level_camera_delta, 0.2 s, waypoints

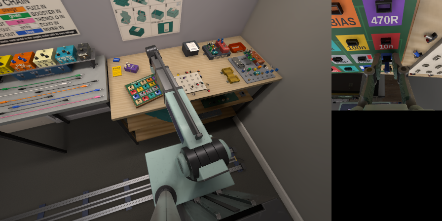R -48 738 672, 21 91 -36, 86 0 51, 20. Base. Camera 790, 0 87 49, 100 0 0

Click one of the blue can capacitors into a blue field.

R500504500500500501510
